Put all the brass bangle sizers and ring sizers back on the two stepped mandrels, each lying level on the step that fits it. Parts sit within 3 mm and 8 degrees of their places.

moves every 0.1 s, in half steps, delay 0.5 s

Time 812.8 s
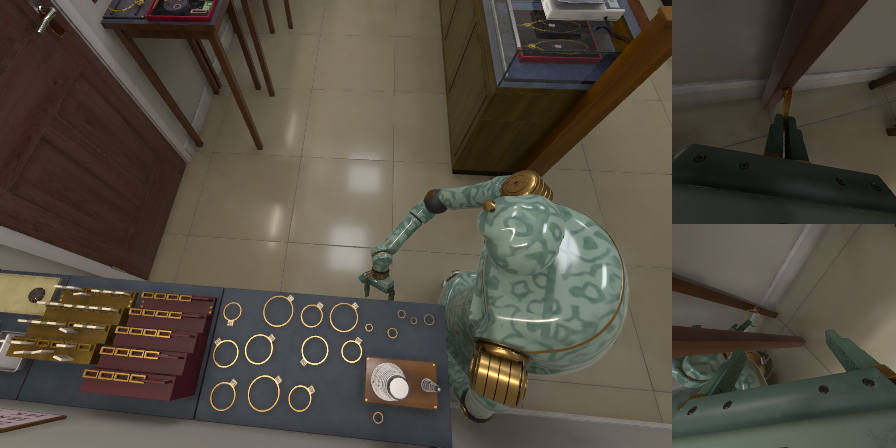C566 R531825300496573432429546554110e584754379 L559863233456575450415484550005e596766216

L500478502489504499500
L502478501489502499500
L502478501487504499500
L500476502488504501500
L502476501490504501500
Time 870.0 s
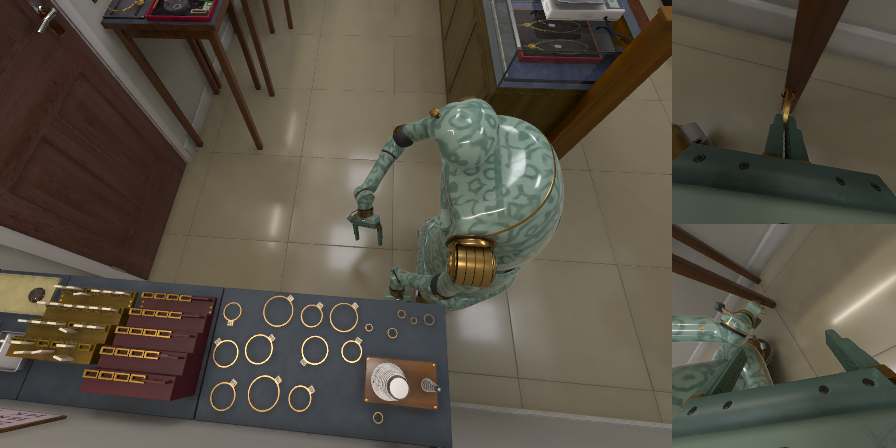C566 R524822366510573433420546538110e560753454 L557873292504573432400507502005e585771305

L498482500489500499500
L498482500489500499500
L500484502492500500500
L500484500492500500500
L500484500490500501500
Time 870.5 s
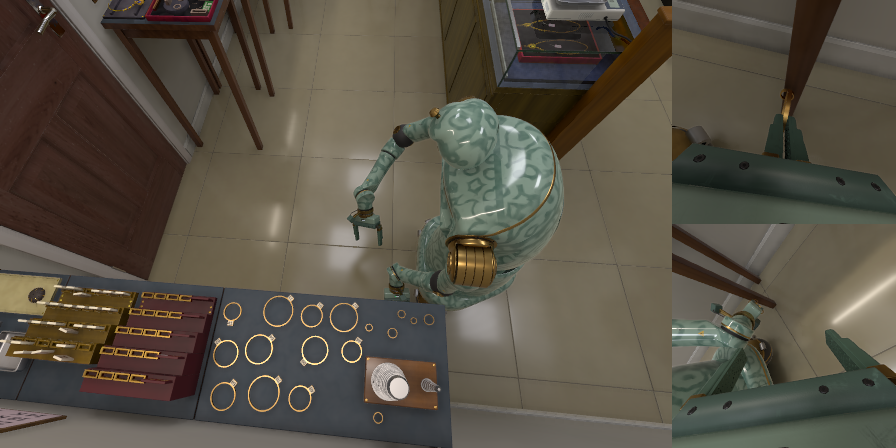C566 R524822366510573433420546538110e560753454 L557868292505567426400508501005e585771308

L500484500490500501500
L500484500491502498500
L500486500494500500500
L500490500494500500500
hold
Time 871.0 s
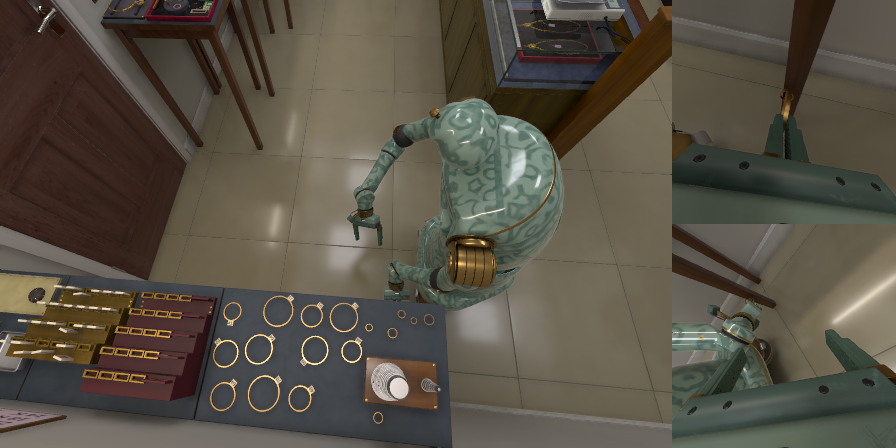C566 R524822366510573433420546538110e560753454 L556864293505561421400509500005e585770310

L501496498
L501498498
hold
hold
hold
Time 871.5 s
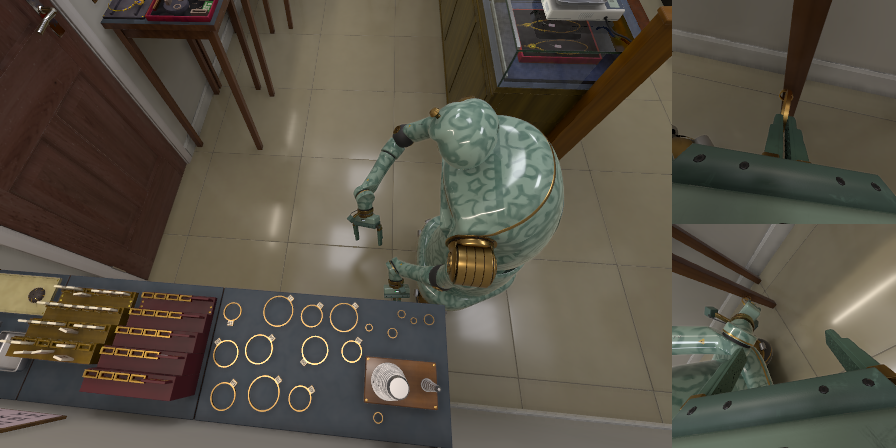C566 R524822366510573433420546538110e560753454 L556861293505556417400510500005e584770313

Le496502493
hold
Le490502486
L500498500
L500496500498500500500
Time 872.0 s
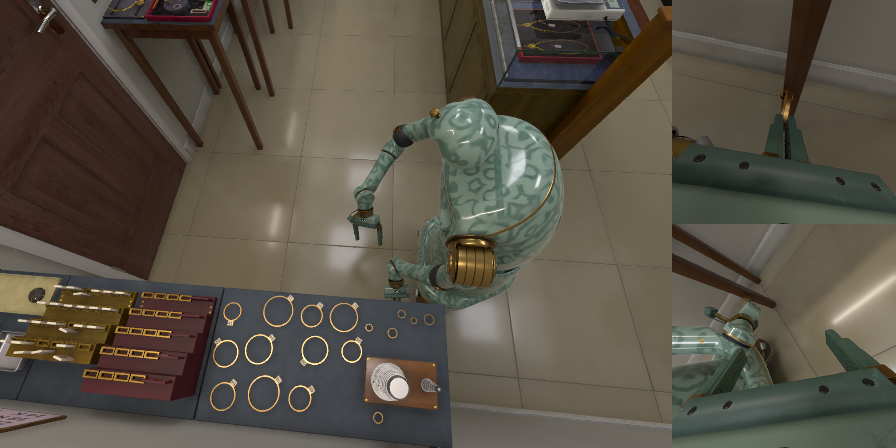C566 R524822366510573433420546538110e560753454 L556861293506555417401510500005e584770313

L500492502496500501500
L500488502494502501500
L500484502492502502500
L500484502490502502500
L502482501490502502500
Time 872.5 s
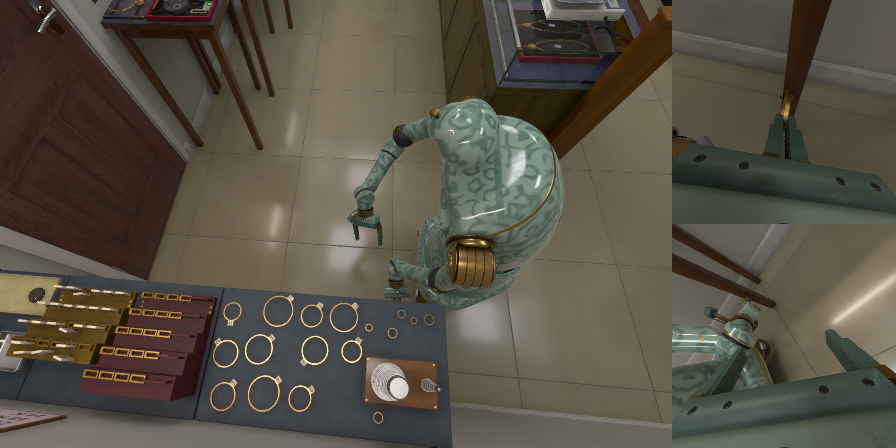C566 R524822366510573433420546538110e560753454 L556861293506555417401510500005e583771310

L502482501492502502500
L502484501492500502500
L500484502490502502500
L500484502490502502500
L502482501490502502500
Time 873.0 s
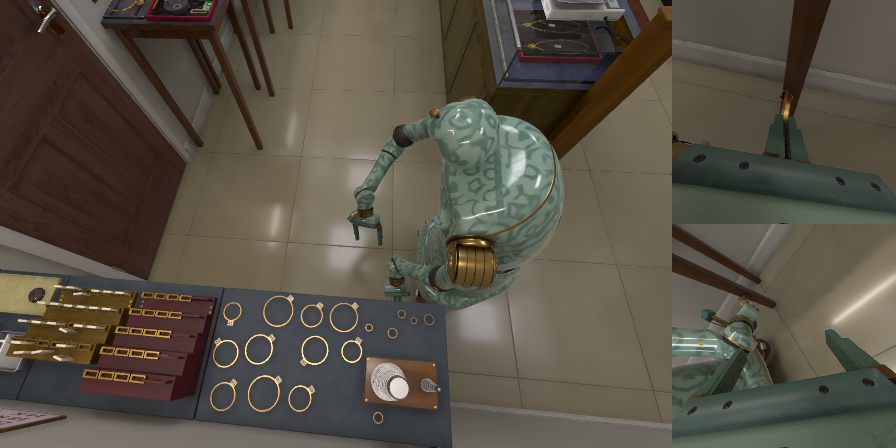C566 R524822366510573433420546538110e560753454 L556857294503549413400509501005e584770312

L500482502492502502500
L500484502493502504500
L500484502491500504500
L500484502490500502500
L500482500490502502500
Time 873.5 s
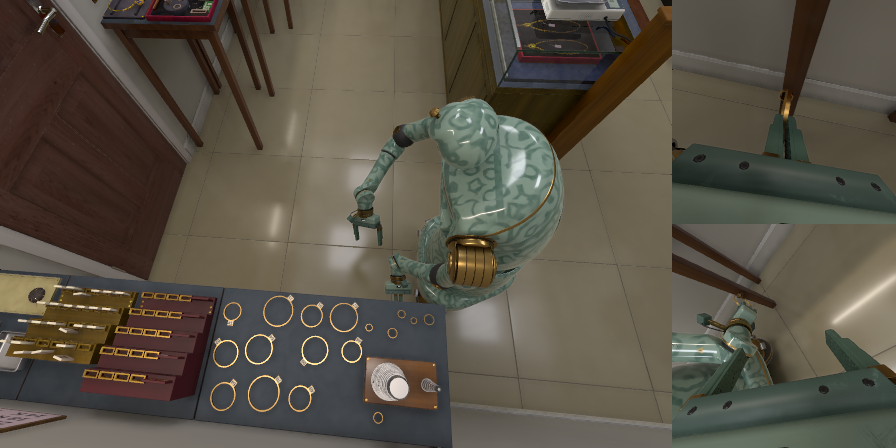C566 R524822366510573433420546538110e560753454 L557853294501543410400507502005e585770314

L500482500490502502500
L500484502492502502500e498500499
L500484502492500502500e495500497
L502484500492500502500e498500499
L502486501492502502500e499500502
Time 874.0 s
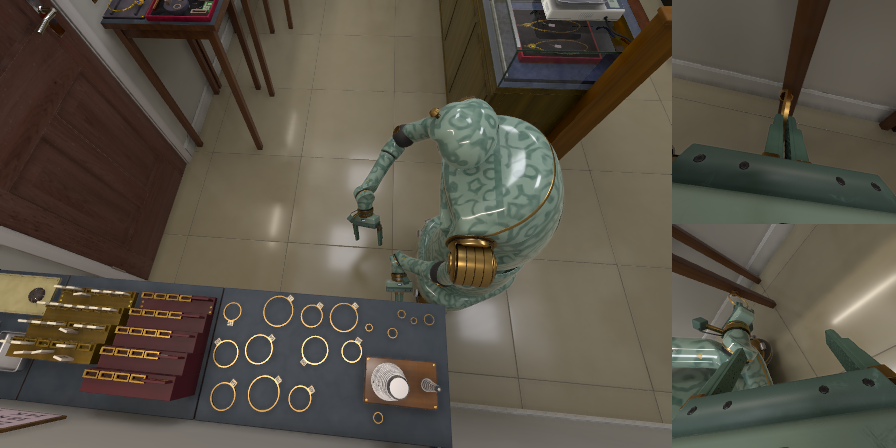C566 R524822366510573433420546538110e560753454 L557849295499535406400504503005e586770316

L500488500492502502500e499500502
L500492500e499500502
hold
hold
hold
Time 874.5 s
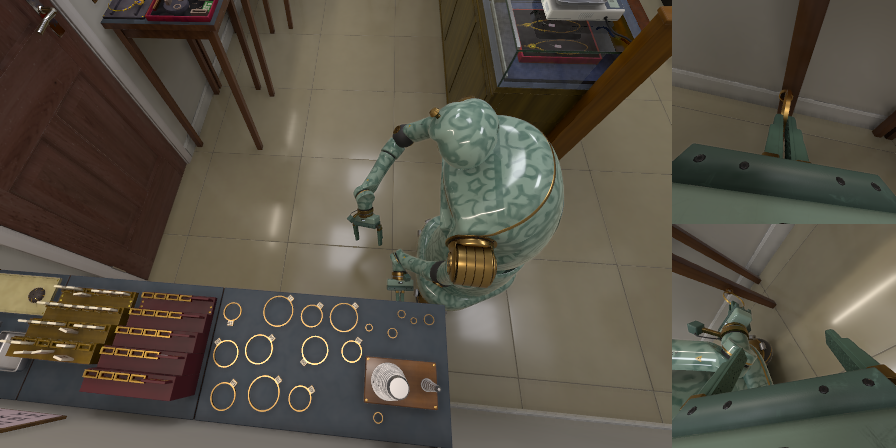C566 R524822366510573433420546538110e560753454 L557845295498529404400503503005e586770316

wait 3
R508508508500504498500
R515518519499508496500
R527530534500514494500
R536538544502516493500
R544542551502518491500
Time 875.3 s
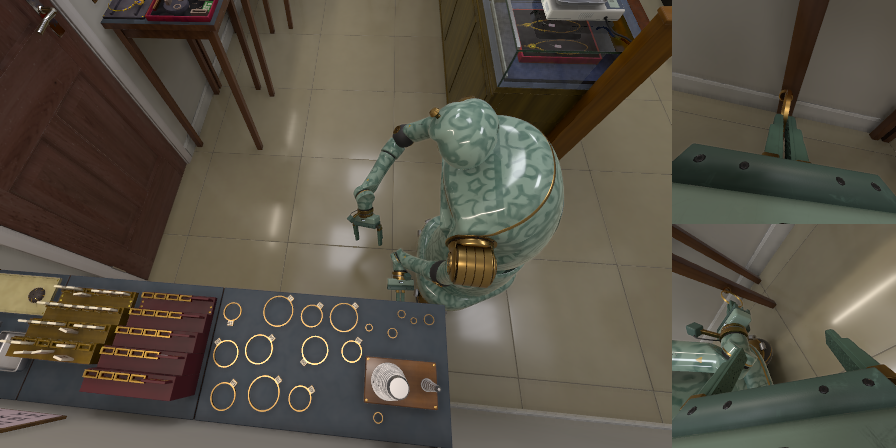C566 R524822366510573433420546538110e560753454 L557843295497526403400502504005e585770316

R545542555502518491500 L500498500
R548542558504518493500 L494496501499502502500
R550540559507516494500 L488492503497506503500
R553538561506516492500 L478488503494510501500
R553536561506514492500 L472484503494514501500
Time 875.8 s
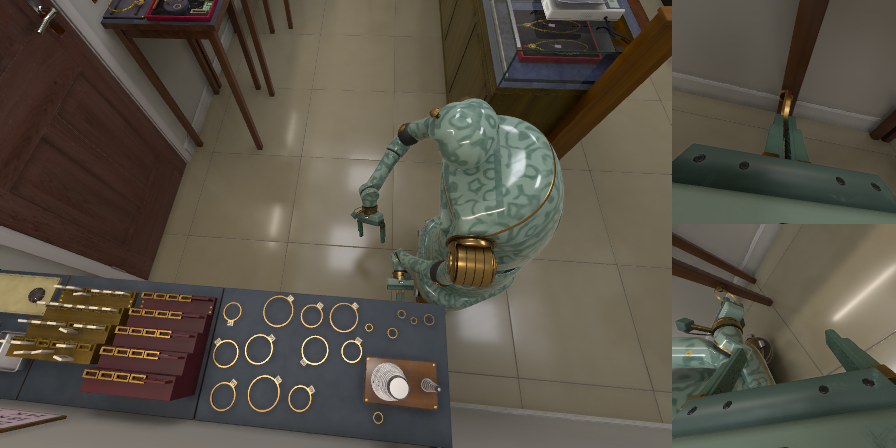C566 R529829373507573432426549545110e567754458 L557843295497526403400502504005e585770316

R555534560509512494500 L468480502494516501500
R555532560509512494500 L468478502492516502500
R557528562509510494500 L466478503490516502500
R557526562511510493500 L466476503492518502500
R557522562511510495500 L468476502493518504500
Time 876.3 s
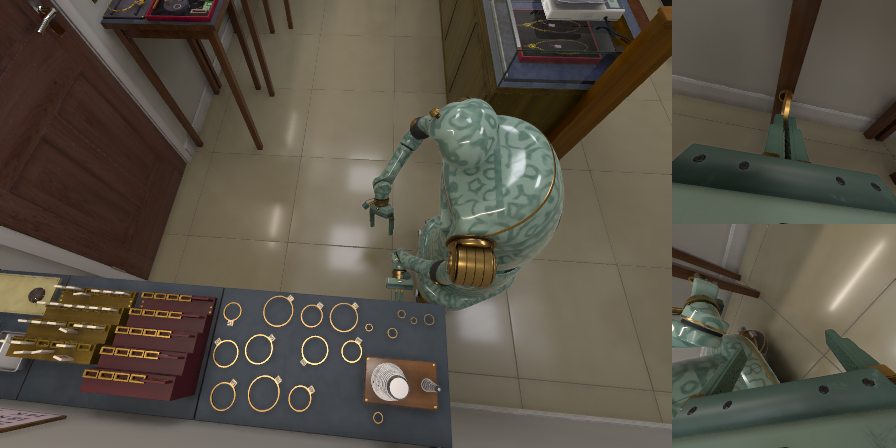C566 R542840388502576435438552558110e580755466 L554842295492524403400501508005e585770316

R559520561511508495500 L468476504493516504500
R559518563513506495500 L466476504493516504500
R559516563513506495500 L466476504492518502500
R562512565511506495500 L466476504492518502500
R562510565511504493500 L466476504493516504500
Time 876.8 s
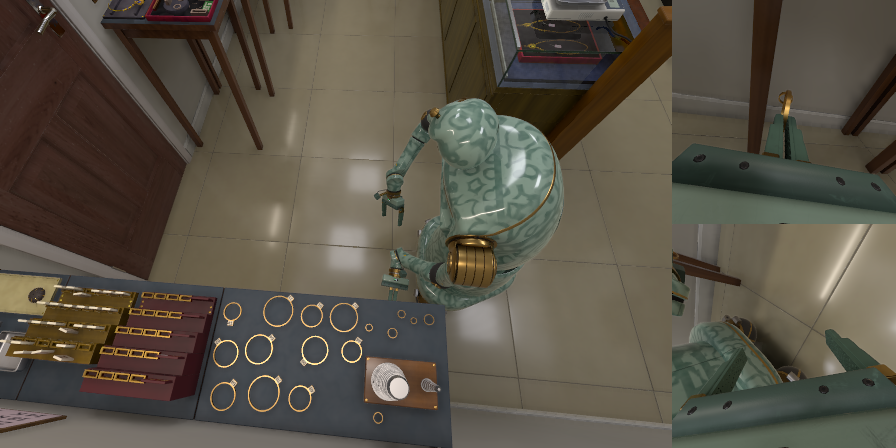C566 R557848405500581441448551569110e592751473 L545836296478517404403501523005e586770314

R560506565513504493500 L467476506493516504500
R559504563513502495500 L469476508493516504500
R557502560514500497500 L469474508493518504500
R546500550511500495500 L469474508493518504500
R532498535507500496500 L469474510493516506500
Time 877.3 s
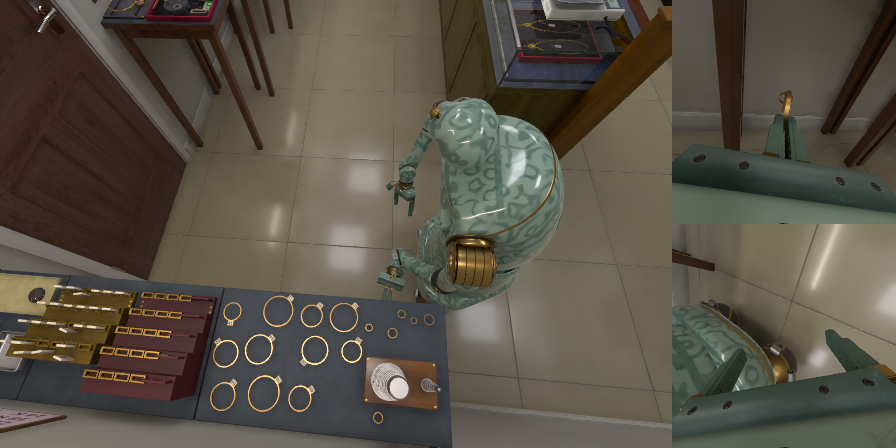C566 R573853422500587450455545577110e601746479 L536830297462510408407500538005e586771309

R520498522 L470474512493516506500
R511498512502500500500 L470474512493518506500
L472474511493518504500
L472472513493518506500
L472470513495518505500e480498470
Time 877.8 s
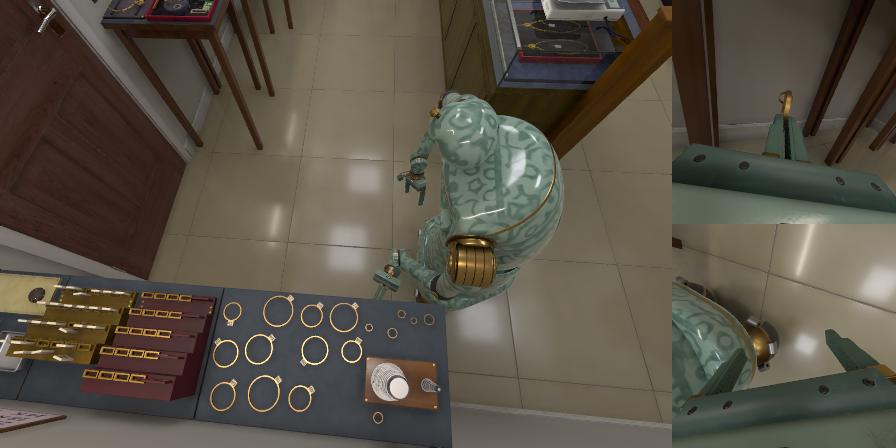C566 R587854438504592460458538583110e607739484 L527824299448503415414500552005e585771304

L472470513495518505500e480498468
L472472513495518505500
L473470515495518505500
L475468515495518505500
L477468516495518505500
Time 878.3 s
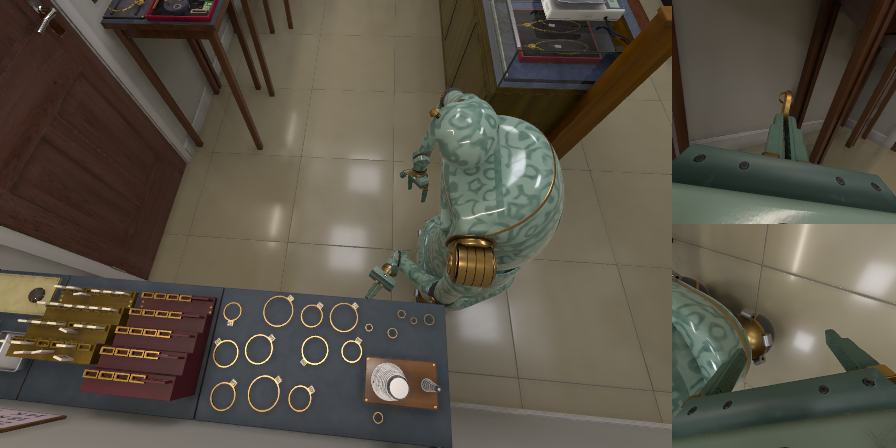C566 R590854442504592462459537583110e608737485 L519817303435495424424500565005e583771298

R500500500 L477468516496518507500
L477468516496518507500
L479468516495518505500
L480464518497520505500
L482464519497520505500
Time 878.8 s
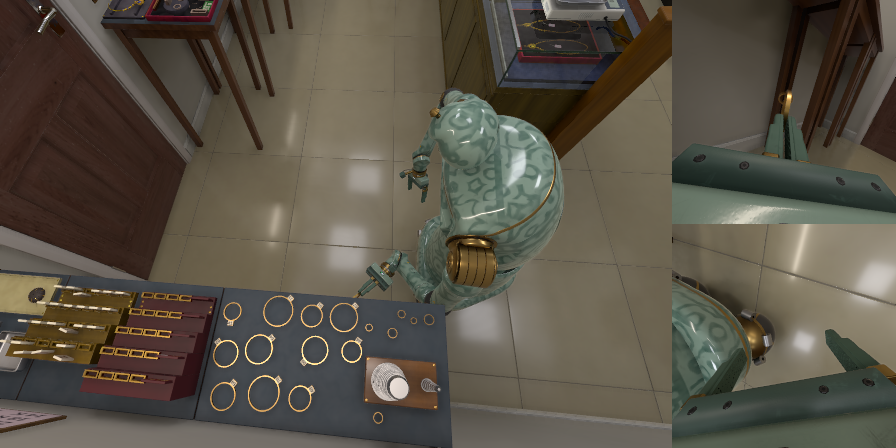C566 R590854441504592462459537583110e608737485 L512809306424489436436500577005e578770290

L482464519498518507500
L484464517498518507500
L500500502500500500500
hold
hold
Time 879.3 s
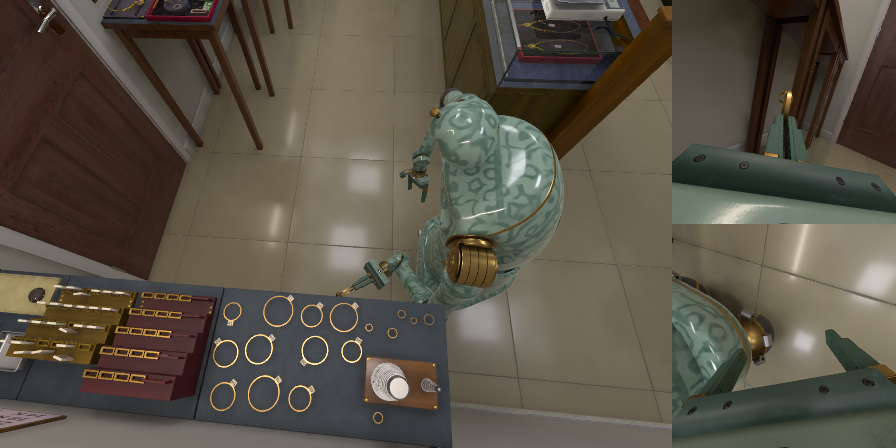C566 R590854441504592462459537583110e608737485 L507801311416483449448500585005e572768282

hold
hold
hold
B502498500
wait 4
L500500500
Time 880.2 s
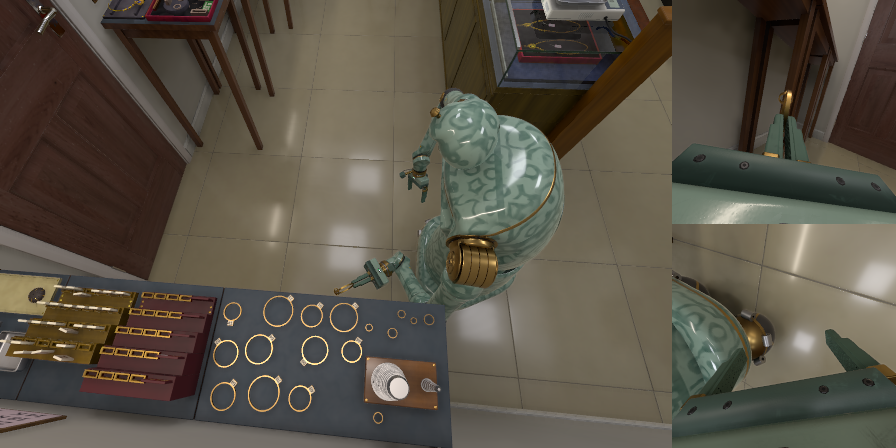C566 R590854441504592462459537583110e608737485 L505798312413482454454501589005e571768280

hold
hold
hold
hold
hold
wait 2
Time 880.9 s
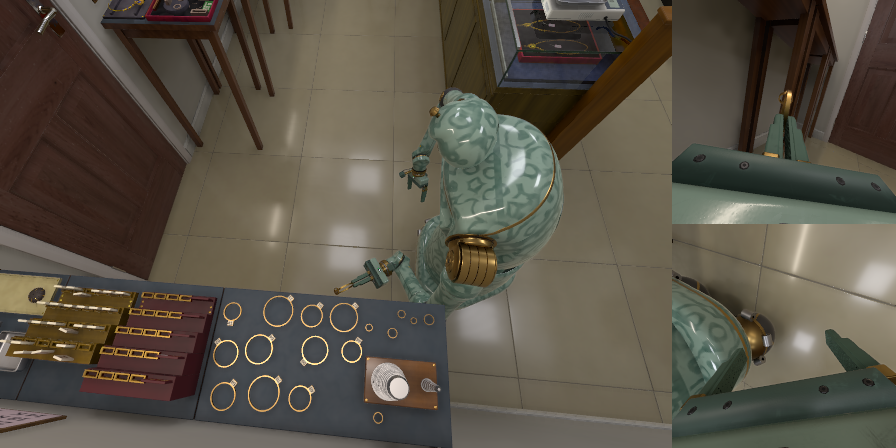C566 R590854442504592462459537583110e607737485 L505798313413482454453501589005e571768281

hold
hold
L500500500
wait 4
B500499500
B499491500
B497478500
B496464500
B495457500
B495458500
B496466500
B498480501
B500493501
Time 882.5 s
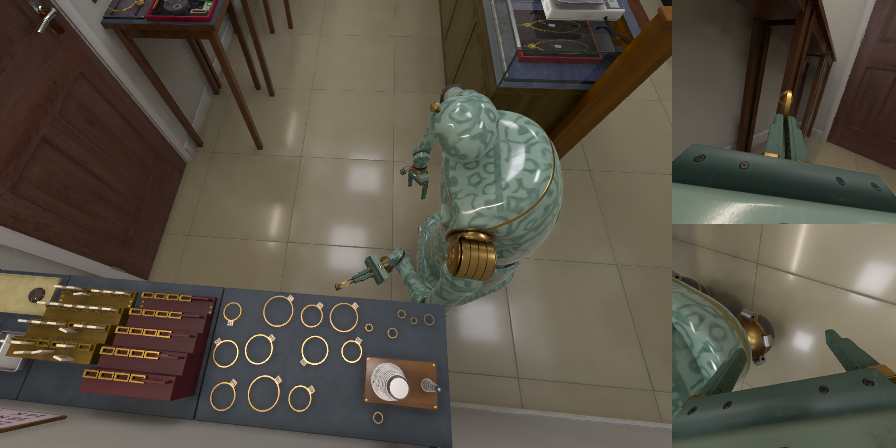C566 R591854448504592462459537584110e609737489 L507798319413482454454500589005e572768285

B503499501
B506499501
B508496501
B511494502
B514493504
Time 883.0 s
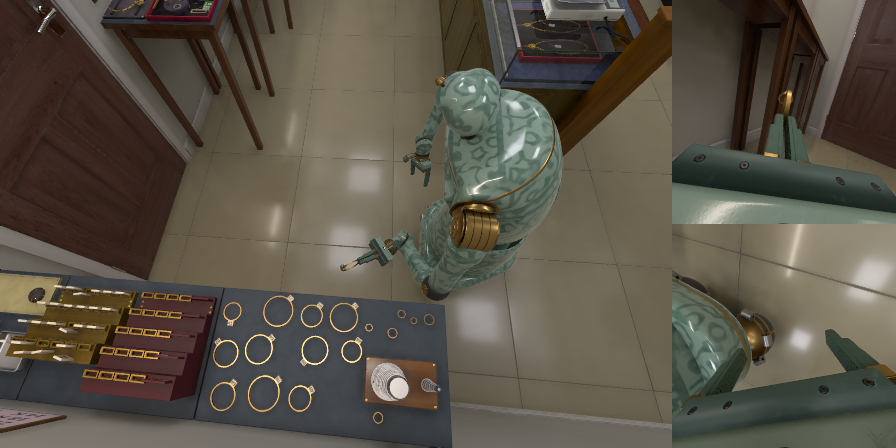C566 R596854465504592461459537583110e614737508 L511798336413482454453501588005e577768303

B516492505
B518490505
B521489505
B523488506
B524488506
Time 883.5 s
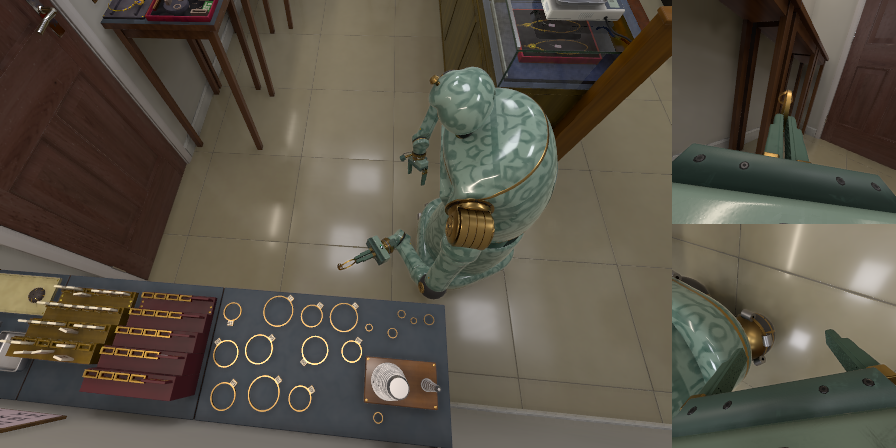C566 R592854466504592462458537583110e610737510 L509798337413482454453500588005e574768305

B525487506
B526487506
B527486507
B528486507
B528486508
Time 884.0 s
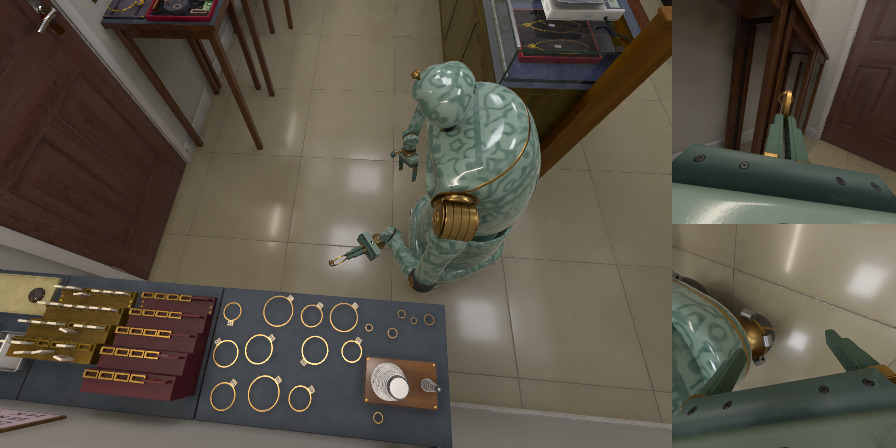C566 R580854473505592462457537582110e598737516 L499799342414482452451500587005e566768311

B528486507
B527486507
B526486507
B525487507
B524488506
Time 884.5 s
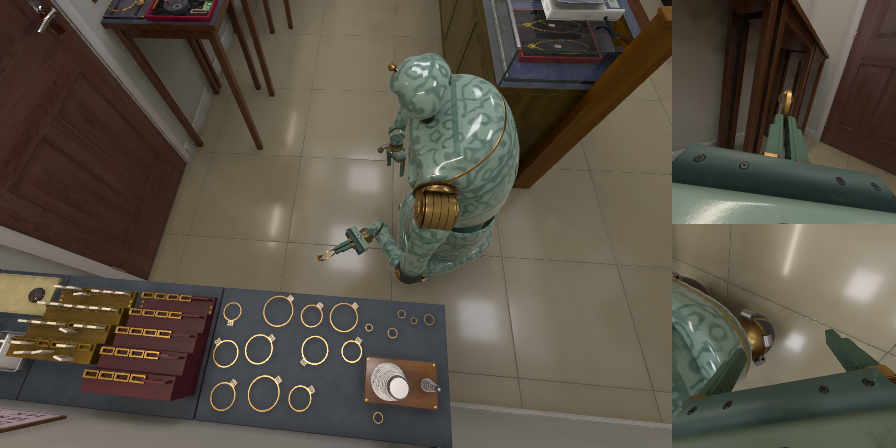C566 R564854481506592462455537581110e581737524 L486798347415482450449500586005e555768318

B523489505
B520489505
B518490505
B516492504
B514493503
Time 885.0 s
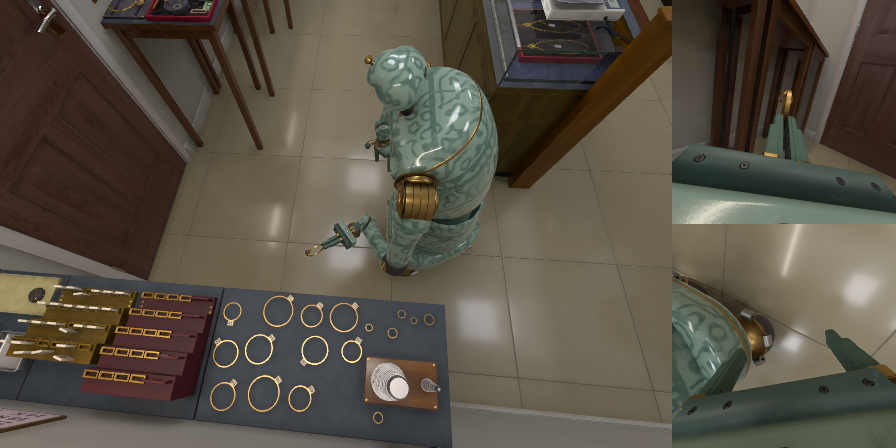C566 R548854488507592462452537580110e564737532 L474798353417482447447500584005e544768325

B511494503
B508496502
B505498501
hold
hold
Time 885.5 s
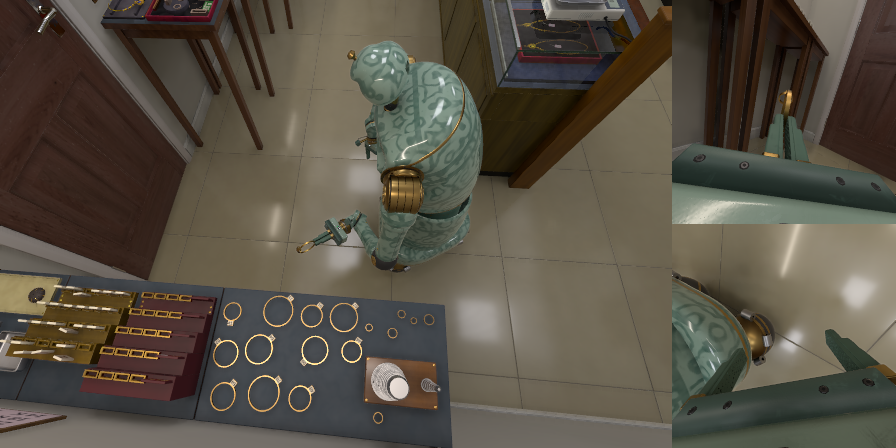C566 R537854493508592462451537579110e552737537 L466799356418482446445500584005e535768330

hold
R500498500 L500498500
R500494500 L500492500e507494502
R498484500e510488498 L500482500e514488505
R498476500e514480497 L500474500500500502500e516480506
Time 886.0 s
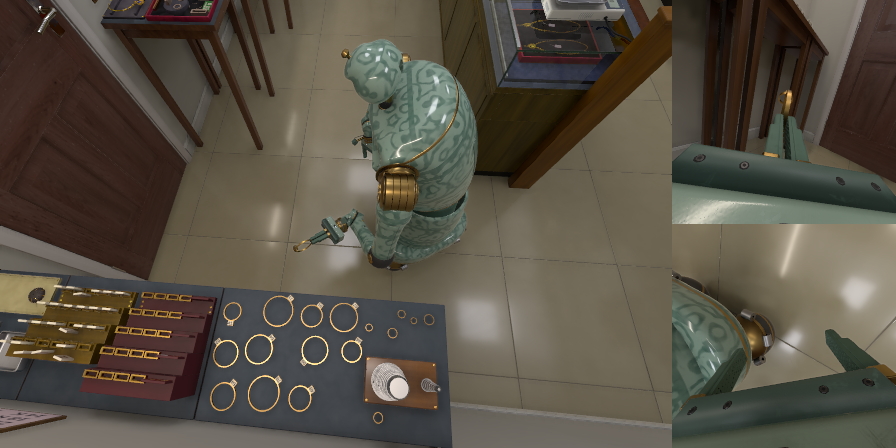C566 R534854494508592462451537579110e547737539 L463799358418482446445500583005e532768332

R500470500500500502500e514472497 L500468500e517472508
R498462500e514466497 L500460500e518462508
R500454500e516460496 L500452500e518458506
R500448498e515456500 L502448500e519458503
R500448498e513454501 L502448500e517458502
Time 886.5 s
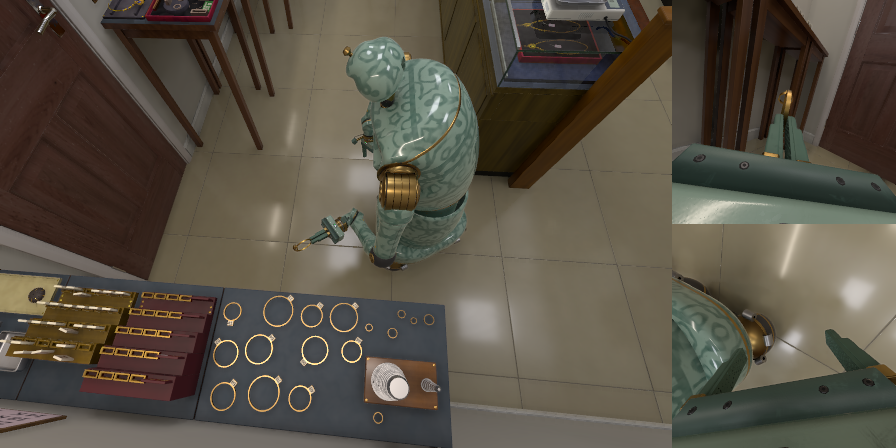C566 R534852494508592462451537579110e548736539 L463796358418482445445500583005e533766332

R500452500e512456499 L500450500e516458504
R500456500e514460497 L500454500500500502500e512458507
R500458500e511462495 L500456500e510458508
R502458500e511460495 L502458500e512458507
R500460500e511462495 L502460500e512458507
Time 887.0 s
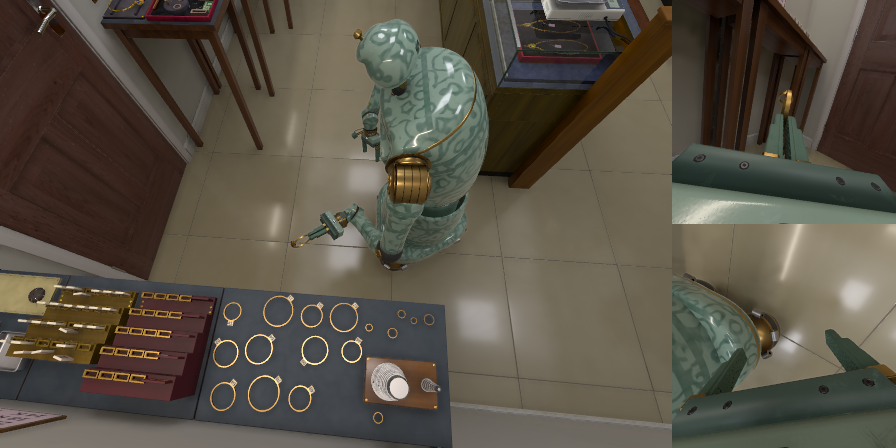C566 R533840494507592462450536579110e552726539 L463784358418482445445500583005e538757334

R500458500e511462495 L500458500e510458506
R500458500e511462495 L500458500e510458508
R500456500e509460496 L502456500e512458507
R500458500e509460496 L502458500e510458508
R502456500e509460496 L500456500e510458506
